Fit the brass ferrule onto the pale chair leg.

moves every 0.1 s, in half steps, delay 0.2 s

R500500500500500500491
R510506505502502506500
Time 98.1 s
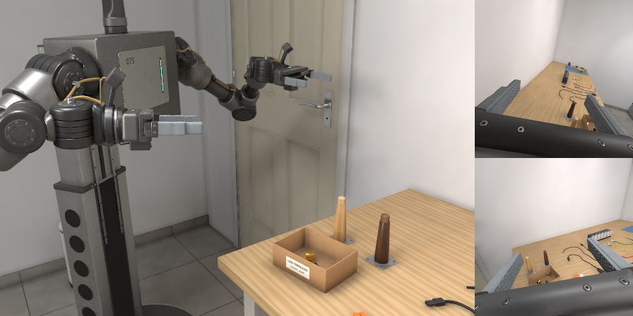C519 R481548437599507516516487402110e361576416 L558550569568507427427503432110e502587666

R523518514503506516488
R533526520504508522500
R535530521504508522500
R533530522504506522500
R531528520502506522492
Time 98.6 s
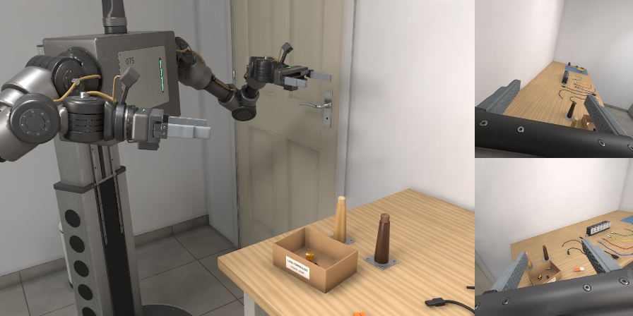C519 R486551440598516512514490401093e365569411 L558550569568507427427503432110e502587666

R530530518504508522500
R533530520504508520500
R535532521504506520500
R538532524502506522491
R548542530504510528500
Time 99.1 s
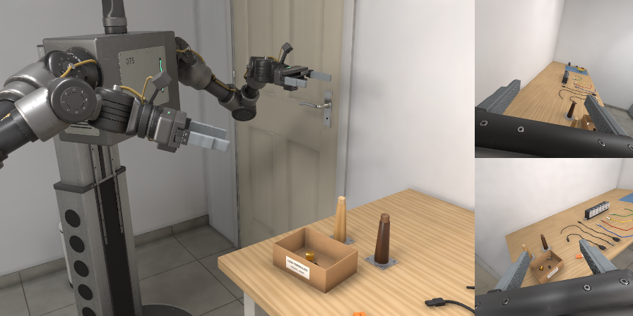C519 R494558445594532507509496400085e380557403 L558550569568507427427503432110e502587666

R561552539506512534491e670470505
R569558545507512538500e671444517
R567560545505514538491e657426523
R563562544505514538500e641424534
R560564541505514538492e624426541
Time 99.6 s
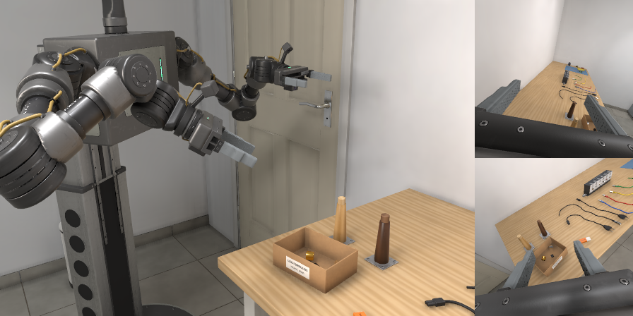C519 R507570453584555502501502400060e415554403 L558550569568507427427503432110e502587666

R560566541507514540500e611428547
R558568542507514540491e605434553
R556570542507514540500e597438563
R553574541505512540492e593448571
R553572539507512538500e589450576
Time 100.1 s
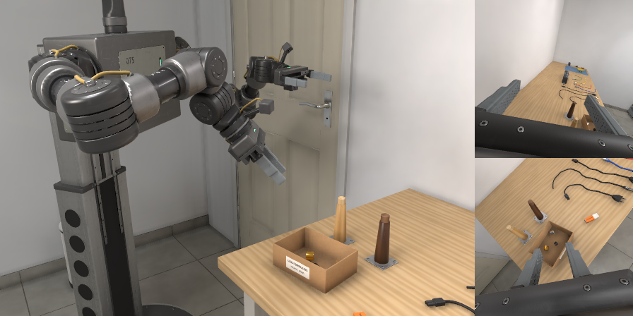C519 R522586463562578497488506401040e445536413 L558550569568507427427503432110e502587666

R548576536507512538500e585462584
R545578535507514538500e579486587
R541582534507514538500
R536588531507514538500
R531590528507512538500
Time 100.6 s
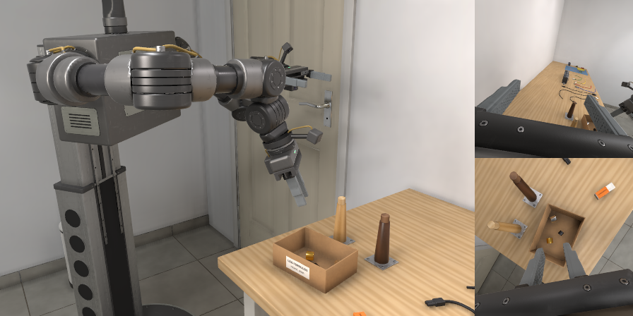C519 R535605472533594496475505403032e466527432 L558550569568507427427503432110e502587666

R521584521507512538500e562534613
R511572516506514536500e555526619
R507554508504512530500e542522615
R504534507504508520500e531524591
R502514501503504510500
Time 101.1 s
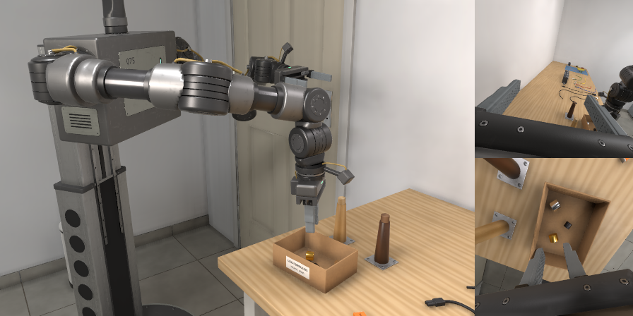C519 R540624478502600500464501407032e482535458 L558550569568507427427503432110e502587666

R502504499
hold
hold
hold
R498516501498496501500
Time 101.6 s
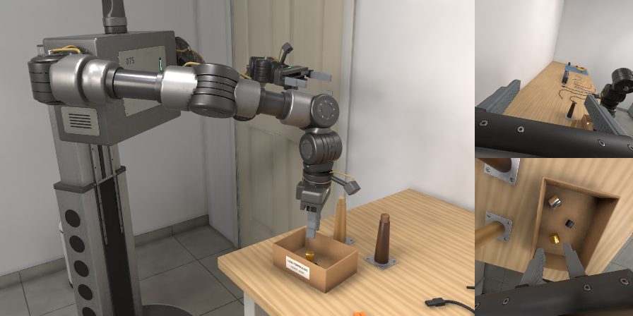C519 R541628478495600502461500408032e486539471 L558550569568507427427503432110e502587666

R496530499498492501500
R496546499500490500500
R500548500500488500500
R498552501
R500548500500494500500
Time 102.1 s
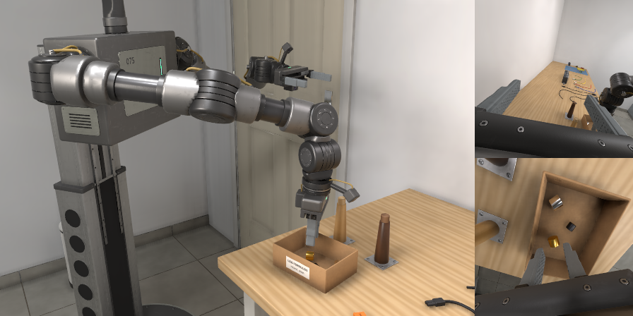C519 R540634478495600502466500406032e486542472 L558550569568507427427503432110e502587666

R500542500
R502532499
R500522500
R500514500
hold
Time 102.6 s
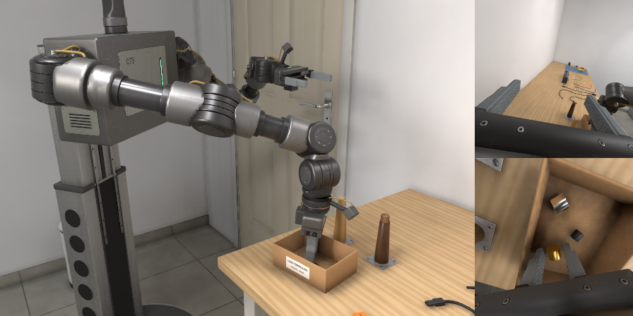C519 R540644478494600502469500405032e486551479 L558550569568507427427503432110e502587666

hold
hold
R499500498500500500468
hold
R500500500
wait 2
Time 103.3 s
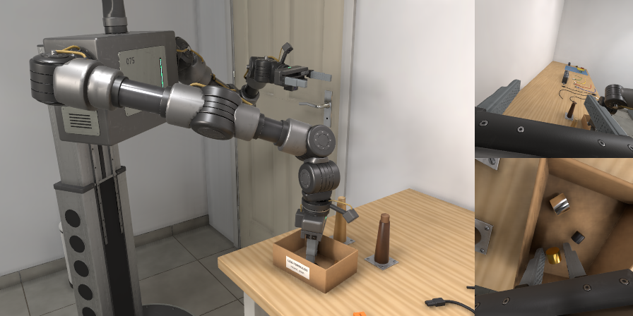C519 R540645478495600501469500405027e486552480 L558550569568507427427503432110e502587666

hold
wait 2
R500486500499500498500
R500472500499500496500
R501456498498498486500
R502450501497494476500
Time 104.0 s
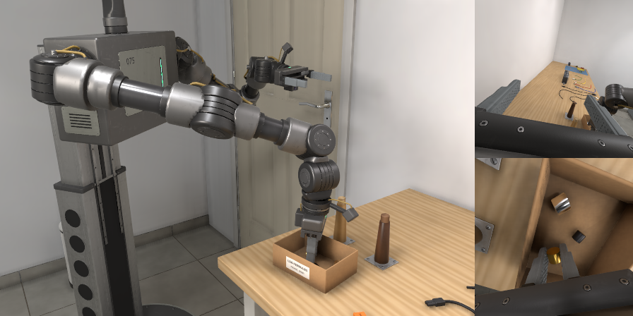C519 R541644478495600501469500405021e486552479 L558550569568507427427503432110e502587666

R507442502496492464500
R508442506497492459500
R509444510497492459500
R512444513497492459500
R513446515497492459500
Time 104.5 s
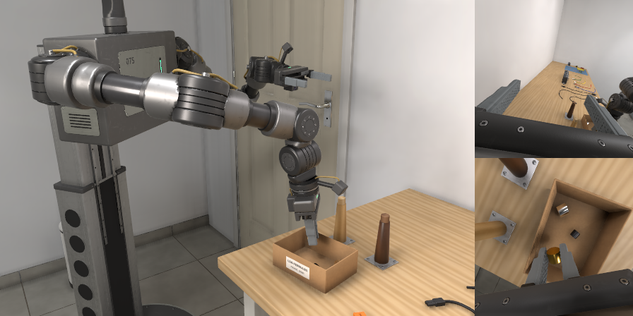C519 R542631478520598497474503403021e480541454 L558550569568507427427503432110e502587666

R515446515496492457500
R517450516496492457500
R520450517496492457500
R523452521494492458500
R526456526494492458500
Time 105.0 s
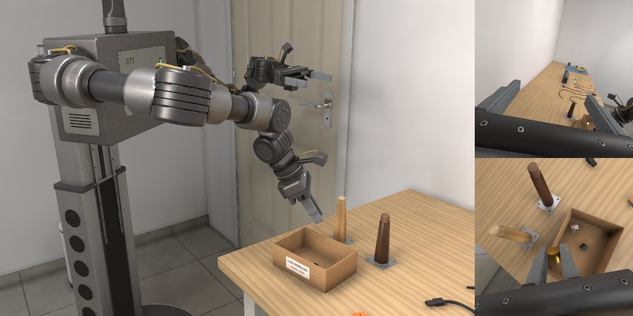C519 R546618482553585496483507402021e473536441 L558550569568507427427503432110e502587666

R529460529494492458500
R532466532496492457500e494514495
R535470534496492457500
R536478538495492456500
R536486539495492456500
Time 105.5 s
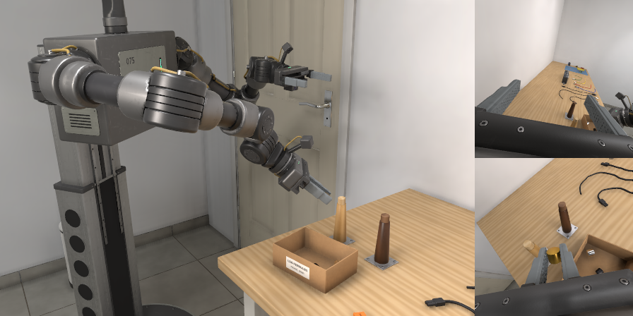C519 R553608489579562497491506401021e471537437 L558550569568507427427503432110e502587666

R536494539495492456500
R535502536495490456500e530530552
R532508532494490458500e530550560
R526512526495492460500e521570558
R521510521495494462500e512578557
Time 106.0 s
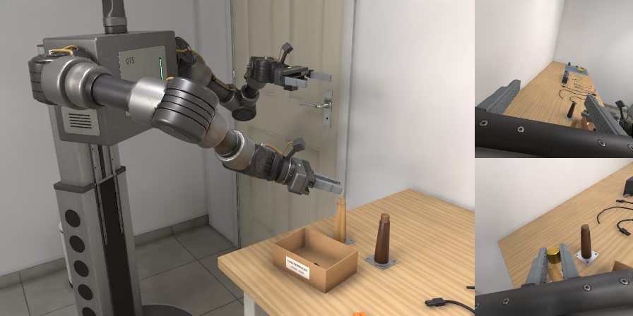C519 R561606497595531501500504400021e474543444 L558550569568507427427503432110e502587666

R513512515496494470500e504572543
R510508512498496478500e499556532
R504506507499498488500
R501502504
hold
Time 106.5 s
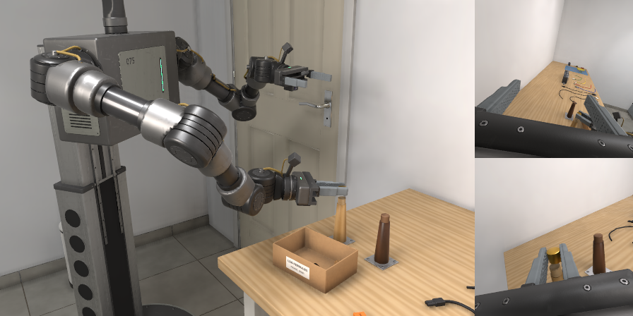C519 R565609501600507504504500400021e477558454 L558550569568507427427503432110e502587666

hold
R499504502499498498500
R497510505501498496500e493526504
R497514505e490532503
R498514501e489530499
R502508499499500498500e491522498
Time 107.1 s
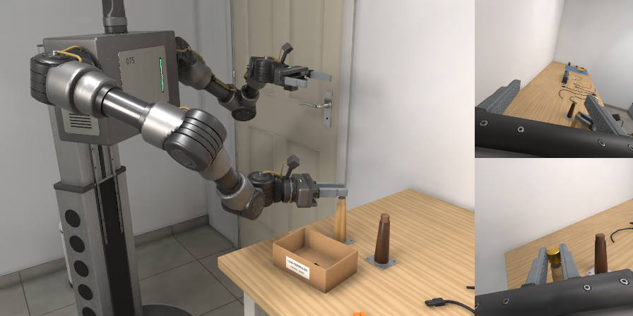C519 R565610502600505505505500400021e476561456 L558550569568507427427503432110e502587666

R502508499e491520498
R504504501e491518498
R504504499e491518496
R501506502e491518496
R500508500e491518496
